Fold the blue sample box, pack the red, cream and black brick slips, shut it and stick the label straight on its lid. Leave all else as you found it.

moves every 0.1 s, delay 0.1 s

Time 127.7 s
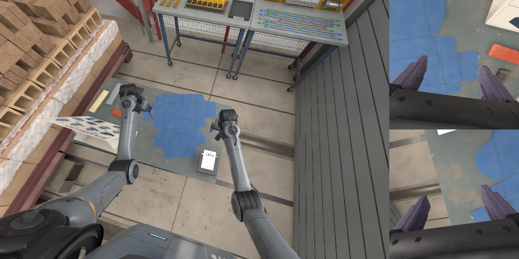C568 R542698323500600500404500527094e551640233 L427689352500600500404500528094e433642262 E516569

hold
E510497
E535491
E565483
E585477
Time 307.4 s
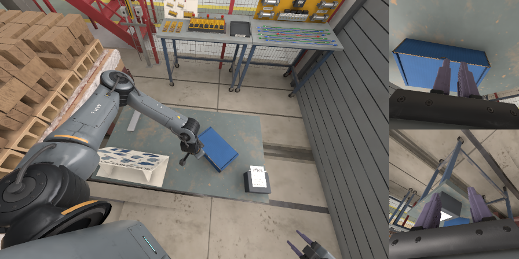C562 R612688218494590544430527434050e605574132 L510687315520597516437500578018e439585336 E541562

B521473446
B521473447
B517478458
B510487475
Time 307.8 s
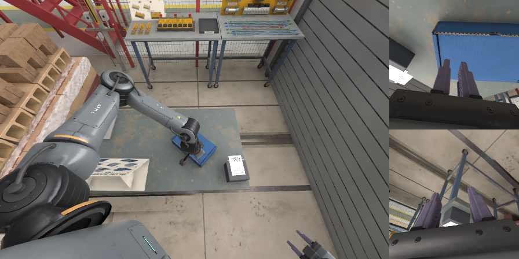C562 R613687218494590544430527434050e605575132 L511687314520597516437500577018e438585336 E541562

hold
hold
hold
hold
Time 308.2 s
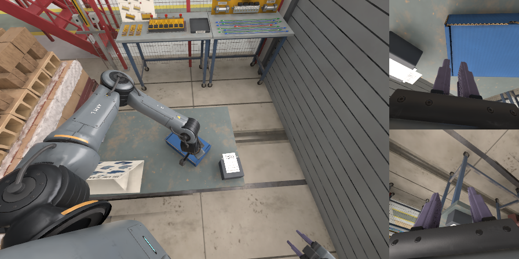C562 R612688218494590544430527434050e605574132 L510687315520597516437500577018e438585336 E541562

hold
hold
L508498503503519504522
L517496505506539507500
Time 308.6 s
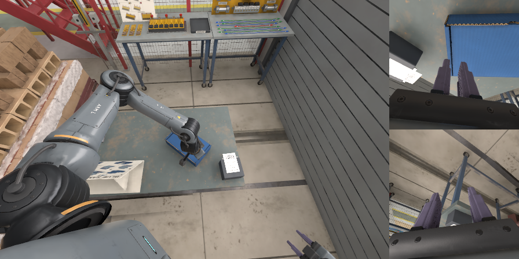C562 R612688218494590544430527434050e605574132 L511687315520597516446497584018e440585336 E541562

L521495506508545508500e524485502
L520496506508545507500e525485500
L521497507509545506500e522488499
L520498507510546505500e518489499
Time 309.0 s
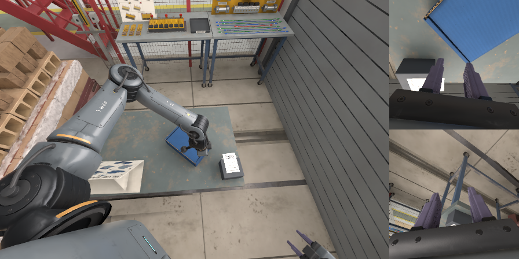C562 R612688218494590544430527434050e605574132 L519686317519597514505485599040e448580337 E541562

L521498506510546503500e515488499
L522498506510545501500e511490499
L521499506511545499500e506491500
L521499505511545497500e503492500
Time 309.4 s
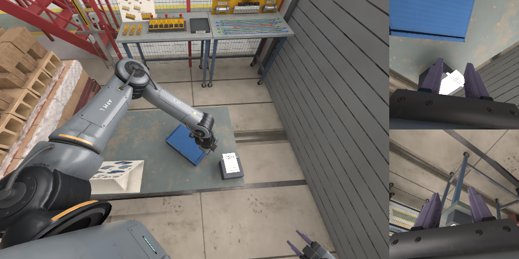C562 R612688218494590544430527434050e605574132 L530685320528595513573470562040e455574336 E541562

L522499505510545495500e495499501
L523499505508546493500e489504502
L522500504507546492500e489510501
L522500503506546491500e494510500
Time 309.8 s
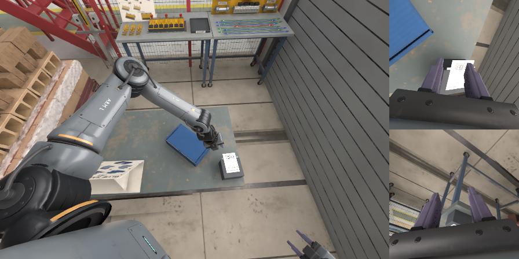C562 R612687218494590544430527434050e605574132 L539685322541591503591459506040e454574336 E541562

L521502502504545490500e498511499
L520504501502545489500e510509497
L519506500500546489500e523506493
L519507501498546489500e533514488
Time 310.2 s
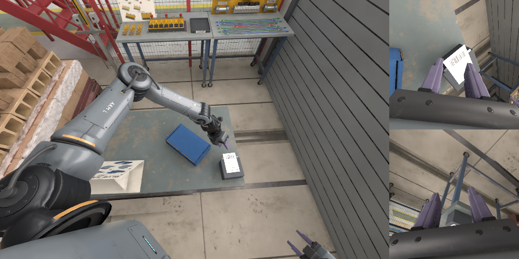C562 R612688218494590544430527434050e605574132 L549686323547584472560446440040e458579335 E541562

L517509501497543490500
L514510499497540490500
L510505500498527493500
L504501500499511497500
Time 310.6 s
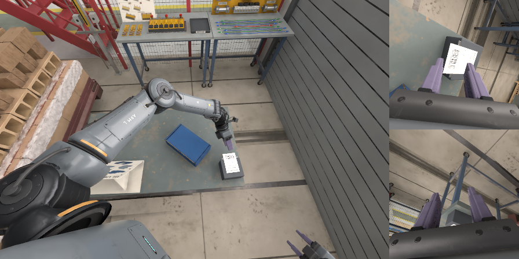C562 R613688218494590544430527434050e605575132 L556690323534576445511438422040e476587326 E541562

hold
hold
L502513491
L503525482
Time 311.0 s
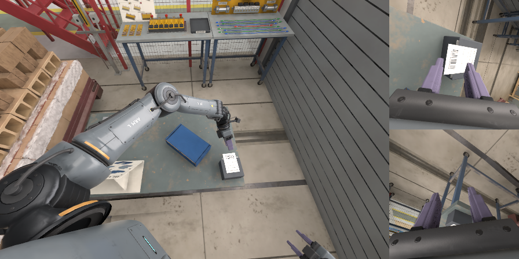C562 R612688218494590544430527434050e605575132 L556692322533576444509438422040e478589325 E541562

L502527480
L501520485
L501516489
L501514489
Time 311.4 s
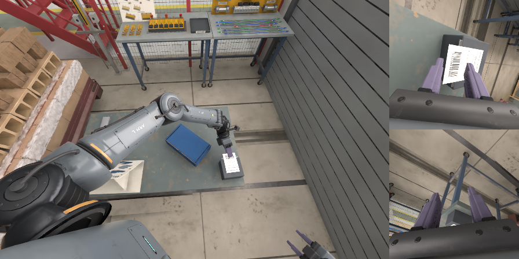C562 R612688218494590544430527434050e605575132 L556701315533576444509438422040e479595322 E541562

L502504491
L501494494
L500489497
L500490497
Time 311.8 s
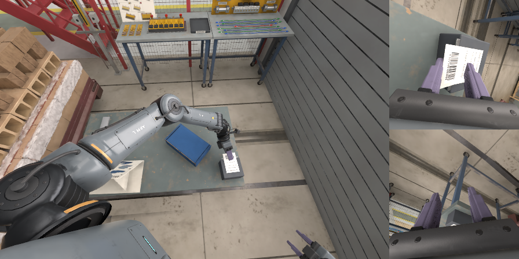C562 R612688218494590544430527434050e605575132 L557702312533576444510438422040e480596321 E541562

L500494497
hold
hold
hold
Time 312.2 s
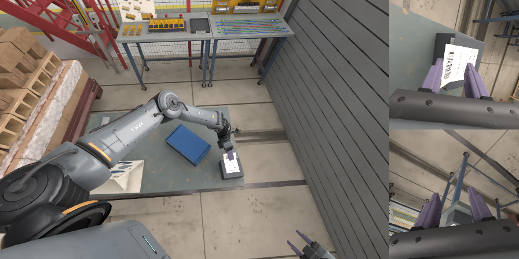C562 R612688218494590544430527434050e605575132 L557699311533576444510438422040e478593323 E541562

L500499501500500500460
L500498501
L500499502
L500500503
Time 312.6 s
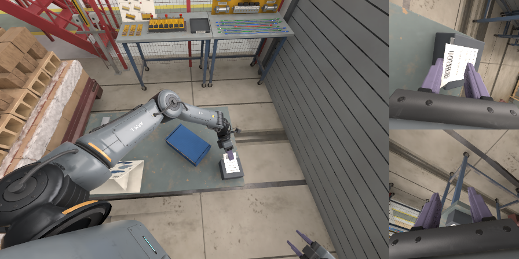C562 R612688218494590544430527434050e605575132 L557699311533576444510438422040e478593323 E541562

hold
L500499500
L500500501
hold
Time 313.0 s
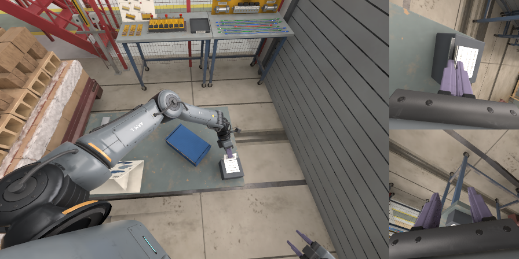C562 R612688218494590544430527434050e605575132 L557699312533576444510438422000e479593323 E541562

L500500501
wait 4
L499500502
hold
hold
L500493501
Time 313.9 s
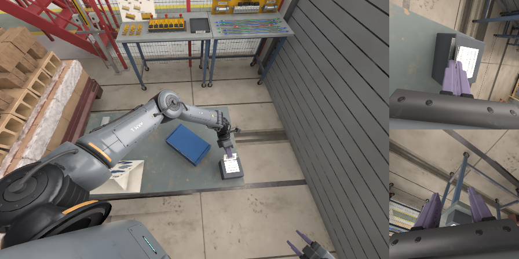C562 R612688218494590544430527434050e605575132 L557699312533576444509438422000e478593323 E541562

L500486499e494491507
L500484496
L501484493
L502482489
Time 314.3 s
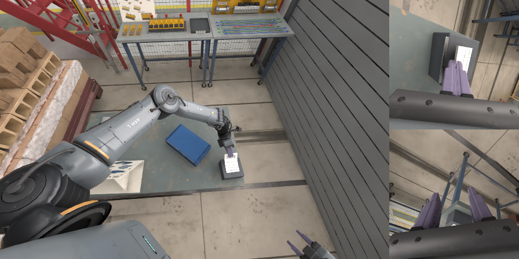C562 R612688218494590544430527434050e605574132 L557692310533576444510438422000e476589326 E541562

L501481489
L501481488
L502483487
L502486486
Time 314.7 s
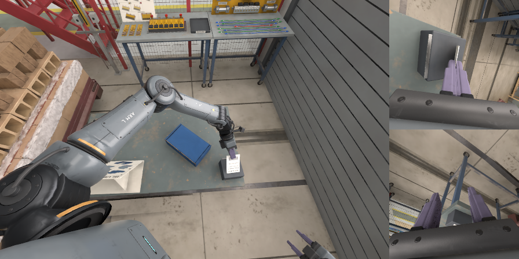C562 R612688218494590544430527434050e605574132 L558684305533576444510439422000e473583329 E541562

L500487487500499500500
L493480497500491500500
L485473508499481500500
L477479515499473500500
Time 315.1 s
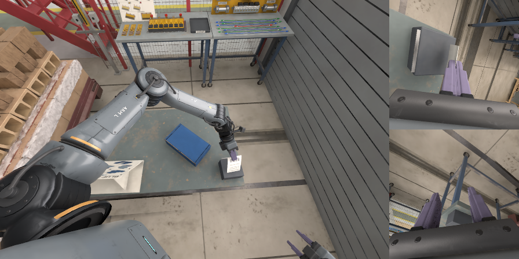C562 R613687218494590544430527434050e605574132 L556677303539576448517439423000e468580332 E541562

L473490518500468500500
L470496518500465500500
L470497519500465500500e446504502
L470499520500465500500e453502499
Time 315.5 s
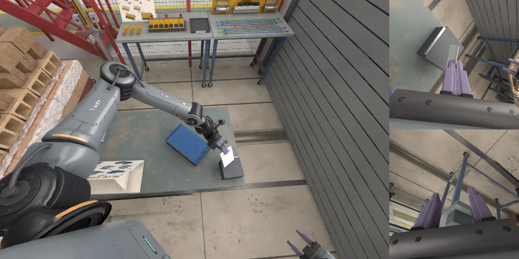C562 R612688218494590544430527434050e605574132 L543672311559576473552439441000e442579337 E541562

L470499521500465500500e459505496
L467500520500465500500e464506494
L467501521500465499500e470504494
L466502521500465500500
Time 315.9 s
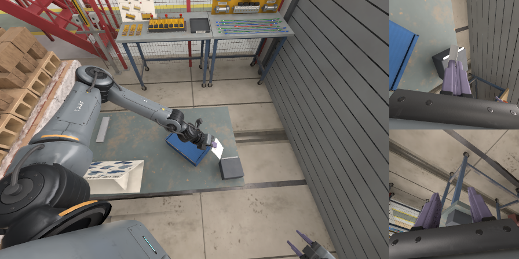C562 R612687218494590544430527434050e605574132 L528672321564576511576438482000e420581335 E541562

L466502521500465500500
L465503520501465500500
L464505519501465500500
L464506519500465500500
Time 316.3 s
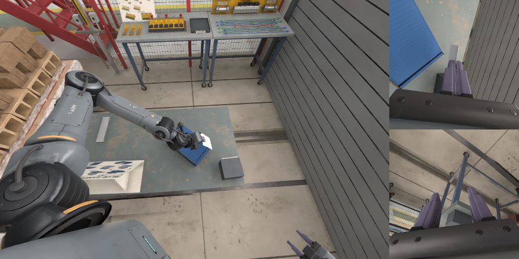C562 R612687218494590544430527434050e605574132 L512673330549576543575438524000e413584333 E541562

L465506518500466501500e506512499
L470505515500471501500
L476505512501476500500e506527494
L477506511500478501500e505539490
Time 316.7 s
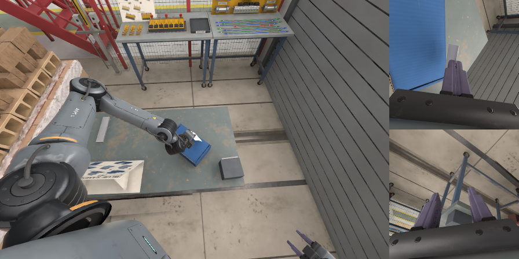C562 R613688218494590544430527434050e605574132 L498675336526576560557438554000e414592331 E541562

L483504507500485501500e505532490
L493502504e503515495
hold
hold
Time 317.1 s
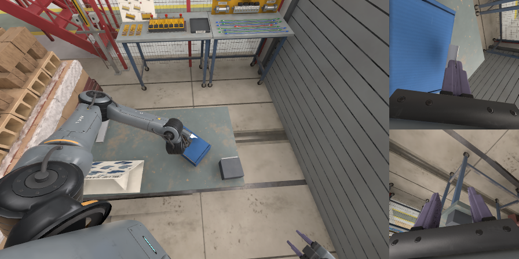C562 R612688218494590544430527434050e605574132 L494676338518576563549438561000e415599329 E541562

L500501500
hold
L500503500
L500512500
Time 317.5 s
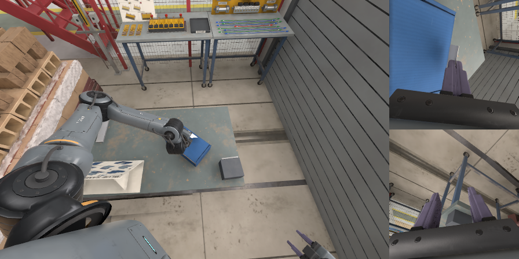C562 R612687218494590544430527434050e605574132 L494677338517576563549438561000e415600329 E541562

L498518499
L493517493
L491515488
L491515487
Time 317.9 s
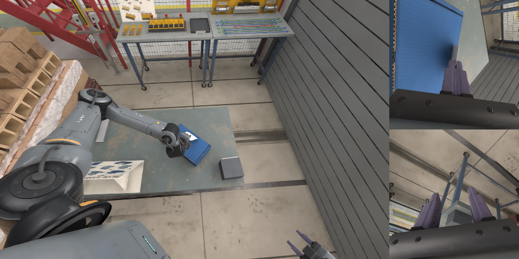C562 R612687218494590544430527434050e605574132 L492684336517576563549438561000e414597329 E541562

L492516489
L494519492
L495520494
L496517495
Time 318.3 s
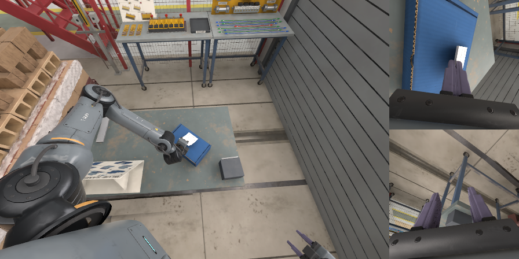C562 R612687218494590544430527434050e605574132 L489692332517576563549438561000e419595331 E541562

L497514496
L498512498
L499508499
L500504500
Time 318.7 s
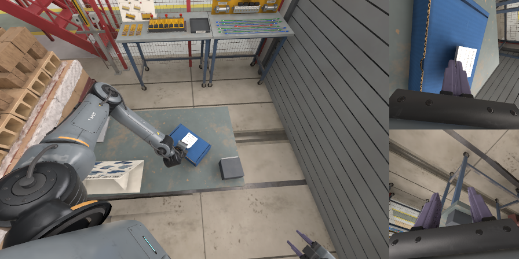C562 R612687218494590544430527434050e605574132 L488697331517576563549438561000e422595332 E541562

hold
hold
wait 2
L499500499
hold
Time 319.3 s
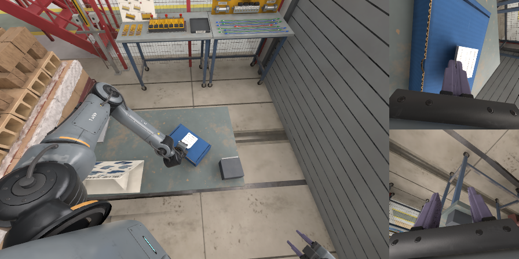C562 R612687218494590544430527434050e605574132 L488698331517576563549438561000e423595332 E541562

hold
L500500498500499500510
L500500498500499500509
L499501499
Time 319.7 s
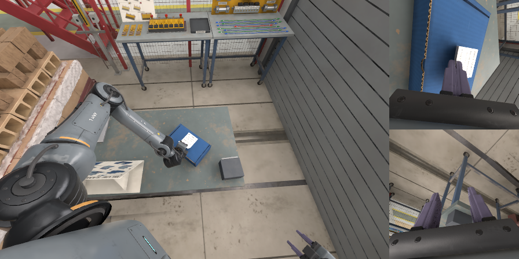C562 R612687218494590544430527434050e605574132 L488698331517576563549438561001e423595332 E541562

hold
L500499500
L498496498
L496491495
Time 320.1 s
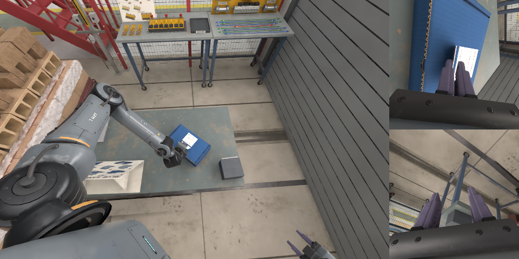C562 R612687218494590544430527434050e605574132 L488698330517576563549438561008e423595332 E541562

L494487492
L493487492
L495490494
L497494497
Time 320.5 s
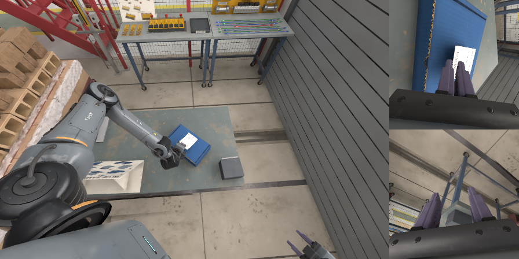C562 R612687218494590544430527434050e605574132 L485693327517576563549438562008e418594332 E541562

L500505507498500502500e497503499
L503518519496500503500e500507497
L503524518497500503500
L502522509
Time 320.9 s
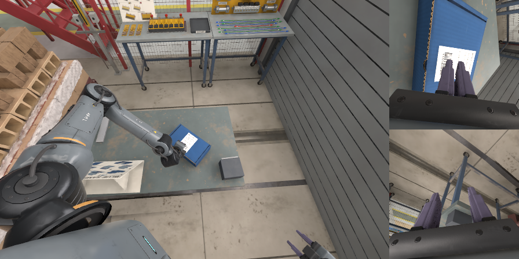C562 R612688218494590544430527434050e605574132 L485695331515578561550441563008e417595331 E541562

L502514502
L501505501
L501498501
L502489503499500500500
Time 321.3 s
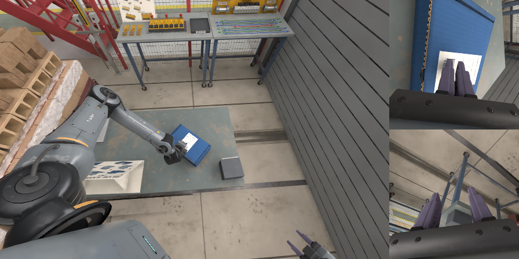C562 R612688218494590544430527434050e605574132 L486701333514579560551442564008e421597331 E541562

L509488511
L516494521
L516505518
L508513509
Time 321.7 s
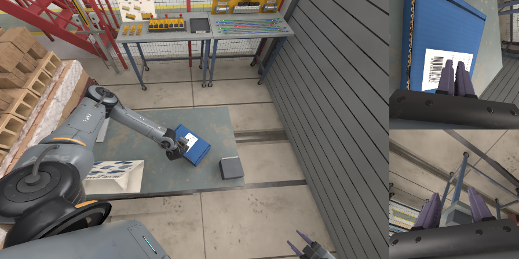C562 R612687218494590544430527434050e605574132 L491698339514579559551443564008e420597331 E541562

L501512502
L500505500
L501498501
L502490503
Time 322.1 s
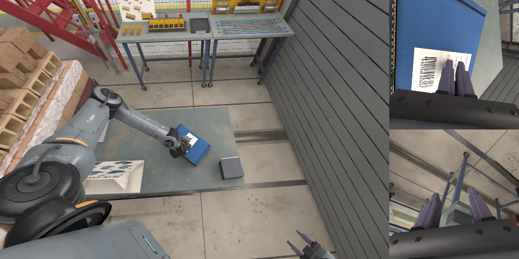C562 R612688218494590544430527434050e605575132 L492701340514579559551443564008e422598331 E541562

L508489511
L516495521e511498503
L516504519
L509511510
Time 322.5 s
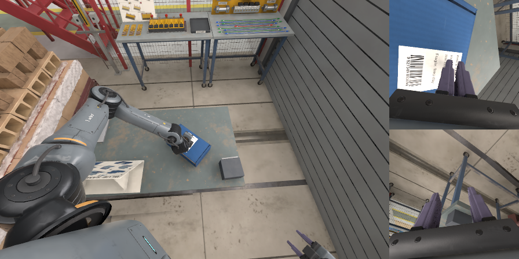C562 R612688218494590544430527434050e605574132 L495698345514579559551443564008e423597331 E541562

L501511502
L500505500
hold
hold
